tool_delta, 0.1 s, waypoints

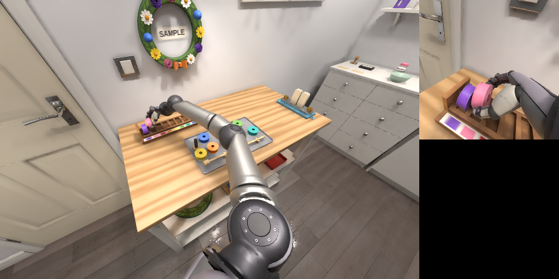R -298 442 557, -53 81 -25, -53 -9 84, 50, tips 13 8 105, 20 70 105, 6 70 105, -8 36 46. Base. Head -50 45. Camera 518, 0 71 70, 100 0 0

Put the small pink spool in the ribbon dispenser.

R498500503500500500486t501517498i500492499m500489498r500499501 B500500500 E503498
